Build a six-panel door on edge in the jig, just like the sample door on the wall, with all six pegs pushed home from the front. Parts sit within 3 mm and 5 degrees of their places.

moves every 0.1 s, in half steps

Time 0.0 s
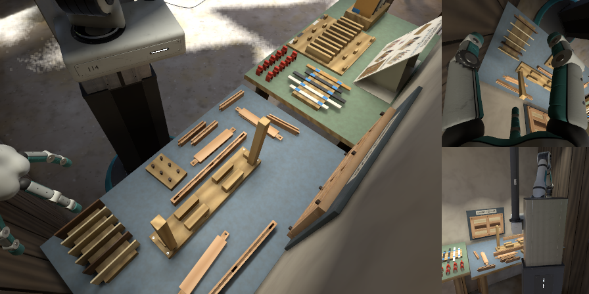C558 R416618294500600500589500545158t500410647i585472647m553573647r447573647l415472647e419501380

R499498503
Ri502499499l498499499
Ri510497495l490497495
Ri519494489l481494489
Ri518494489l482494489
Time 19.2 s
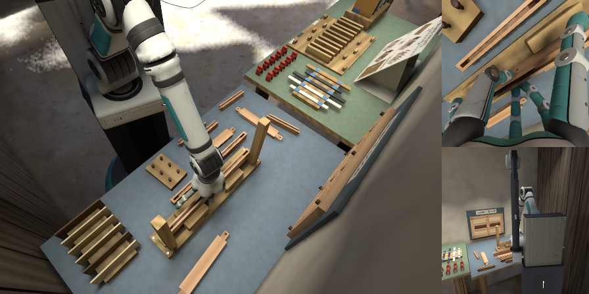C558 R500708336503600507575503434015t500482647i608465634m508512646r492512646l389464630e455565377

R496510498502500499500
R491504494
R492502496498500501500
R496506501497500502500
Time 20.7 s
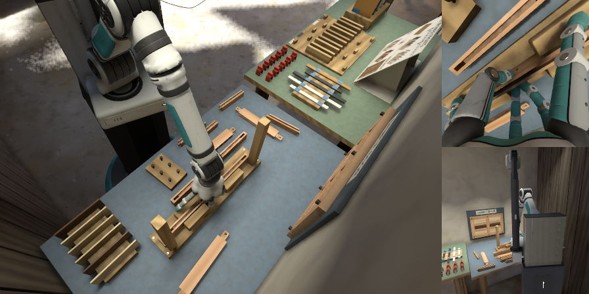C558 R499714336501600505575503434015t500482647i608465633m508512646r492512646l389464630e458568375

Rt500499500m501500500r499500500
R498496501m501500500r499500500
R498488501t500500499m501500499r499500499
R497476499500502500500t500500499m501501499r499501499
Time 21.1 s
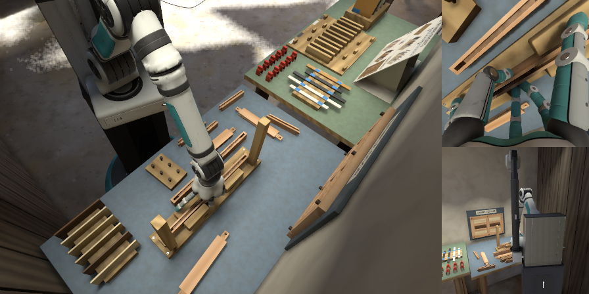C558 R500713336501600505575503434019t500479648i608465634m508514647r491514647l389464630e458568375

R501462494500508500500t500496499m504504499r497504499
R504454488501516502500t500493498i503499497m506507500r494507500l499500500
R509458474502528503500t500491499i504498496m508509501r492509501
R516470463502540503500t500491500m508510501r492510501l499500500
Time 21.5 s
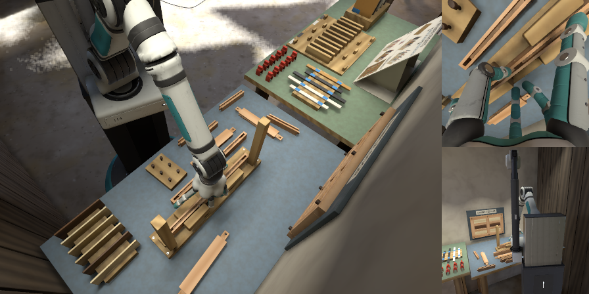C558 R501705333501600506566504425033t500473646i608465634m513519646r487519646l388463629e455565378

R519484456504552502500t500490501m508510501r492510501
R520494451505558504500t500490500m507510500r493510500
R519500449503560505500t500489500i504499496m507510500r493510500
R518502447503560505500t500491500m506508500r494508500
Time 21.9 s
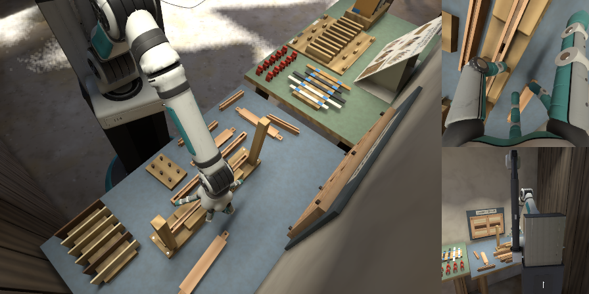C558 R505703324500600509536508407057t500463647i608465633m521529647r479529646l387463629e458569372

R516500448503562505500
R514500449503562505500i502499498
R513500451503560505500
R513502451503560505500
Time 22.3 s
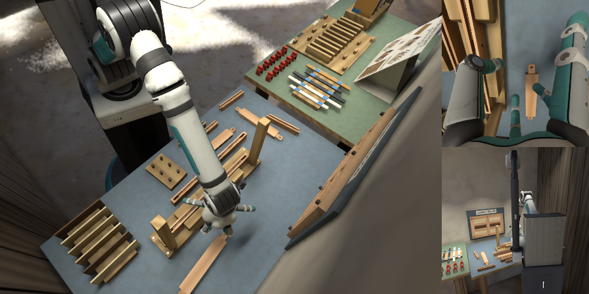C558 R509704312501599512486512402073t500455647i608465634m526536647r474536647l387463629e460575365

R510502450504560507500i504499496
R508502451504560507500
R507502452504560507500
R503502455504560507500
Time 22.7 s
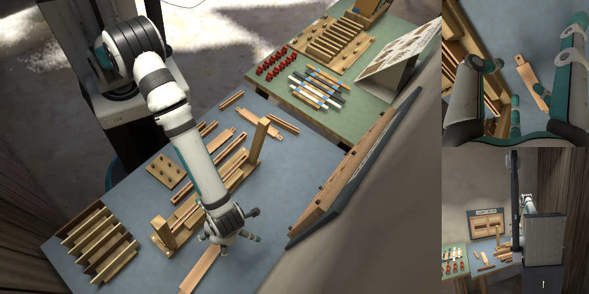C558 R511705301501599515444513418073t500455647i608465633m526536647r474536647l387463629e462583359

R501502458504554507500
R501502466503546505500
R502500477502532503500
R500498486499520503500
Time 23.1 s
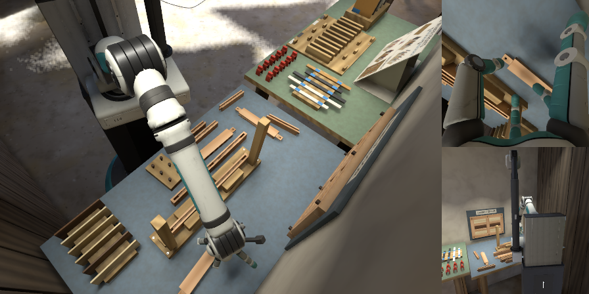C558 R512705294503598517419512442073t500455647i608465634m526536647r474536647l387463629e462588354

hold
R496498498500502500500
hold
hold
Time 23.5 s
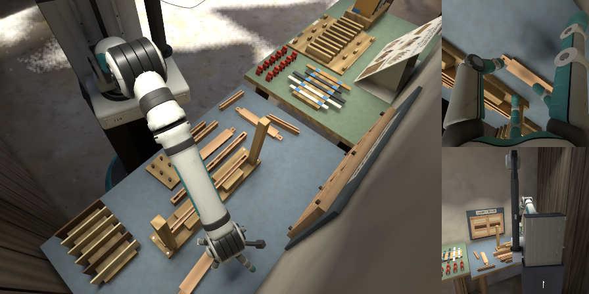C558 R512705293502598517417512446073t500455647i608465634m526536647r474536647l387463629e462589353

hold
R497498499499494498500
R498496497498484497500
R497496492497470495500
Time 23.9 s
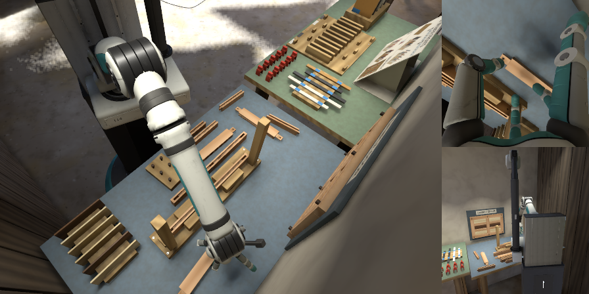C558 R512705292503599517420512441073t500455647i608465634m526536647r474536647l387463629e462589353

R497494488494458494500
R496494483493448493500
R497492481493440493500
R496494479493436493500
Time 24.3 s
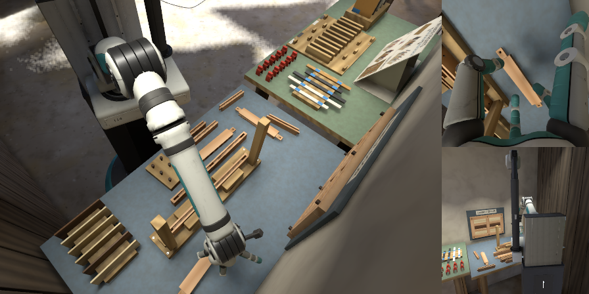C558 R511705289502599513447512416073t500455647i608465634m526536647r474536647l387463629e462589353

R495494482493436493500
R493494483494436494500
R492496484494436494500
R487502492494436494500
